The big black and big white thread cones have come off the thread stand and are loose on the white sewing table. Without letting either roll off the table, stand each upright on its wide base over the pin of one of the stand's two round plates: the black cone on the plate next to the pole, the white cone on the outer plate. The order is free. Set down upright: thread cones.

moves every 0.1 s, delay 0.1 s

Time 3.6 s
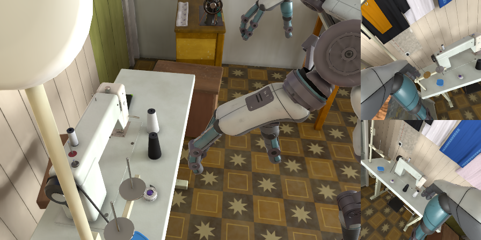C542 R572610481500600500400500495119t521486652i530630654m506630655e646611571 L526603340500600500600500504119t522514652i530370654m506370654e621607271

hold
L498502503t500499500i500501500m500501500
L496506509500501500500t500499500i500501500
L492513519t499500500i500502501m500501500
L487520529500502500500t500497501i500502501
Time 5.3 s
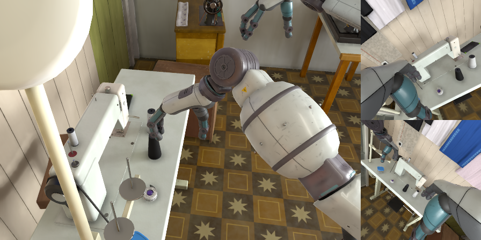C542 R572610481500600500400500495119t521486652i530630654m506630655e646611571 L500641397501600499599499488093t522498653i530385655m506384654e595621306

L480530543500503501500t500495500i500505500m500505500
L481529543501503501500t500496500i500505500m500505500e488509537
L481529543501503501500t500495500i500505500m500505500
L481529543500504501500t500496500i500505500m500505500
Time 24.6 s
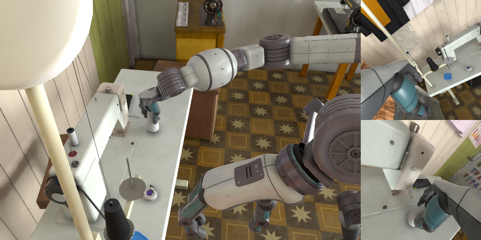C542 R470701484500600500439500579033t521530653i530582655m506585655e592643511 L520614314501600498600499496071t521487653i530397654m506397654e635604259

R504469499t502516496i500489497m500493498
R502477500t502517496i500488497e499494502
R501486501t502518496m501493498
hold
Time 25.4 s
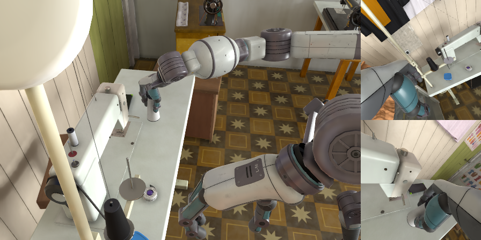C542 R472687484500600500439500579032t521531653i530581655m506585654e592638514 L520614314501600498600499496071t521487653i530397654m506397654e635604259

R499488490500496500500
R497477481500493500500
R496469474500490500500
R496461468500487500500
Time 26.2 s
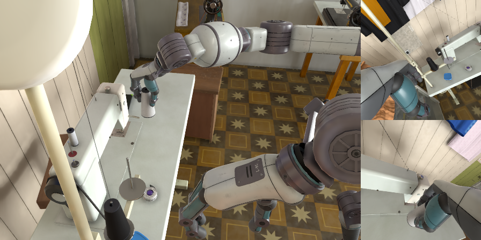C542 R469663463500600501419500558032t521531653i530581655m506584654e588628509 L520614314501600498600499496071t521487653i530397654m506397654e635604259

R494461460500486500500
R494463460500487500500
R494464458499487500500e491484474
R494465457499486501500e491485473
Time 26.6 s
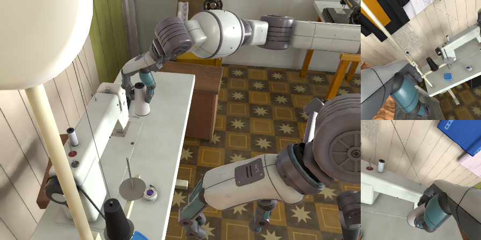C542 R467646446500600501409500540032t521531653i530581655m506584654e584619500 L520614314501600498600499496071t521487653i530397654m506397654e635604259

R494467456500486501500e491482470
R494468455500487501500e492479468
R494469454500488500500e494479464
R493470455500488500500e495481460
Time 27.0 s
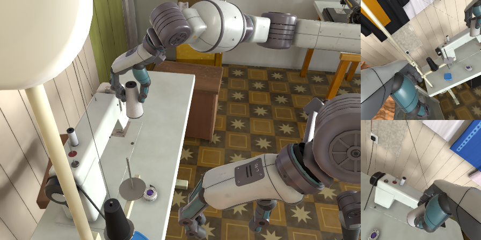C542 R464632426500600500402500521032t521531653i530581655m506584654e580611487 L520614314501600498600499496071t521487653i530397654m506397654e635604259

R493470454500487501500
R495472453500486501500
R497472452500485501500
R500476452500487501500
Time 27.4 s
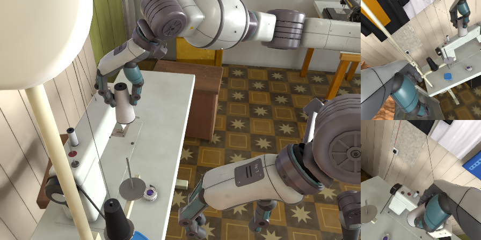C542 R461620406500600501400500500032t521531653i530581655m506584654e579601468 L520614314501600498600499496071t521487653i530397654m506397654e635604259

R503480451500489501500
R507485450
R511489449
R514493451e509482468 Le501500500
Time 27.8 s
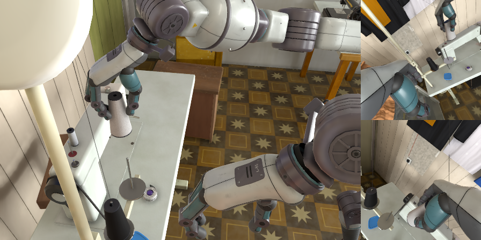C542 R463612384500600501401500488032t521531653i530581655m506584654e581593448 L520614314501600498600499496071t521487653i530397654m506397654e635604259

R514497456e510480477
R511498470e507485485 Le502498500
R508501483e504493493
R502499493499499500500
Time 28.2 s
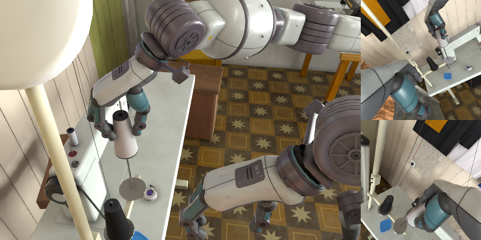C542 R469611367499600501401499488032t521531653i530581655m506584654e584586437 L520614314501600498600499496071t521487653i530397654m506397654e635604259

R500500499
hold
hold
R500504500t503518496
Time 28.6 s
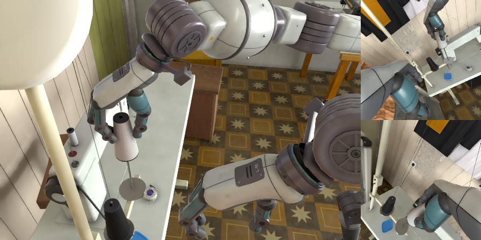C542 R469611366499600500401499487032t521531653i530581655m506584654e585585436 L520614314501600498600499496071t521487653i530397654m506397654e636604259

R499509501
R498514501
R498516501
R499520500
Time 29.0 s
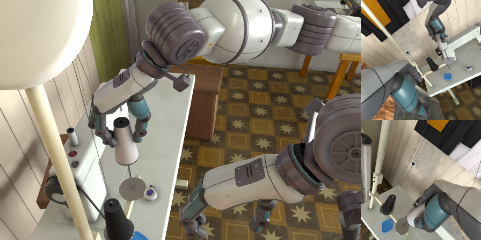C542 R468615367499600500401499487032t522531653i530581655m506584654e584587438 L520614314501600498600499496071t521487653i530397654m506397654e636604259

R500523500
R500530500
R500536500
R500541500
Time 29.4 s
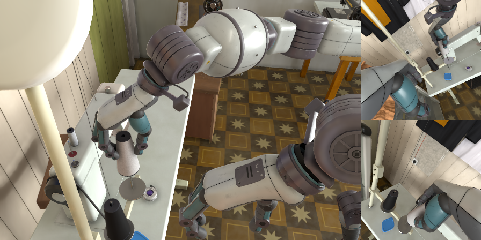C542 R468627367499600500401499487032t522531653i530581655m506584654e582592442 L520614314501600498600499496071t521487653i530397654m506397654e636604259

R499538501
R500532500
R501523499
R501515500
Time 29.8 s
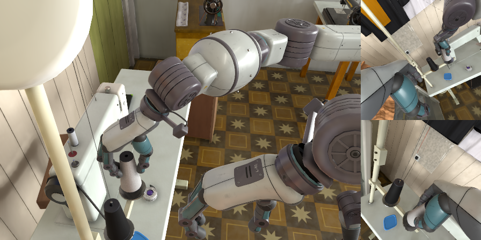C542 R468642367499600500401499487032t522531653i530581655m506584654e580601446 L520614314501600498600499496071t521487653i530397654m506397654e636604259

R501509501
R500505501
hold
hold
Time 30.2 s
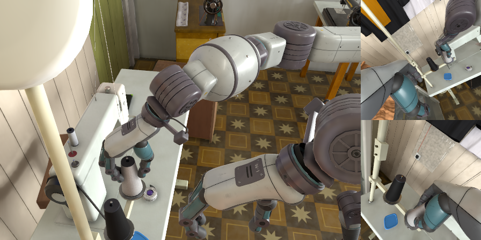C542 R468646367499600500401499487032t522531653i530581655m506584654e580603447 L520614314501600498600499496071t521487653i530397654m506397654e636604259

Rt501514497i500491498m500495498
Rt500505499i500497499m500498499
R500501500t500499500i500501500m500501500
hold
Rt500499500i500501500m500501500
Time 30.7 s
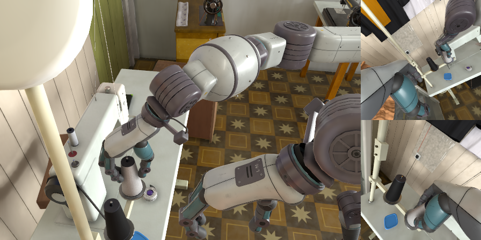C542 R468646367499600500401499487035t522529653i530583655m506585654e580603447 L520614314501600498600499496071t521487653i530397654m506397654e636604259

Rt500499500i500501500m500501500
Rt500497500i500503500m500503500
Rt500493500i500509500m500507500
Rt500495500
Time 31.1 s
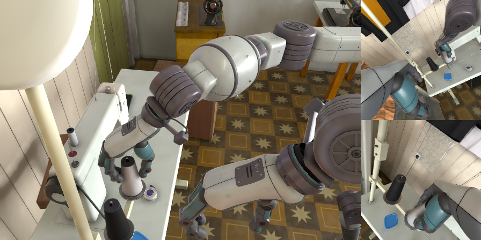C542 R468646367499600500401499487039t522527653i530585655m506588655e580603447 L520614314501600498600499496071t521487653i530397654m506397654e636604259

Rt500498500i500505500m500503500
R500498500t500501500m500499500
R500494500t500501500m500499500
R500487500t500499500i500501500m500501500
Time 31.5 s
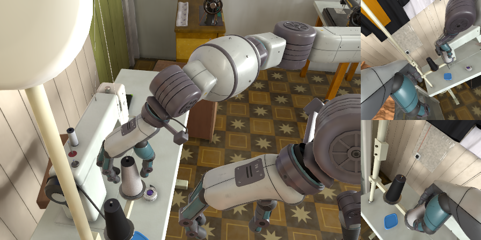C542 R468646367499600500401499487048t522524653i530592655m506592655e580603447 L520614314501600498600499496071t521487653i530397654m506397654e636604259

R500476500i500502500m500502500
R501464500i500501500
R502455500t500497500i500503500m500503500
R506453501t500499500i500501500m500501500
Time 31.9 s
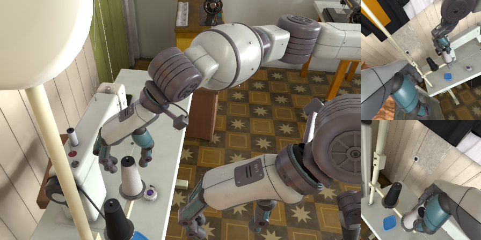C542 R468634367499600500401499487050t522523653i530593655m506593655e580598446 L520614314501600498600499496071t521487653i530397654m506397654e636604259

R519462503t500496500i500504500m500504500
R532474506t500499500i500501500m500501500
R542483509t500496500i500504500m500504500
R547487510t500499500i500501500m500501500
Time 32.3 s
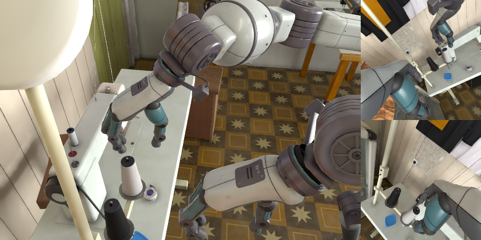C542 R478619368498600500401498487056t521520653i530596655m506596655e581589453 L520614314501600498600499496071t521487653i530397654m506397654e636604259

R545490508t500496500i499504500m500504500
R539492506t500499500i499501500m500501500e502499530
R528494504t500496500i500504500m500503500e501500518
R517497503t500495500i500504500m500504500e501499510
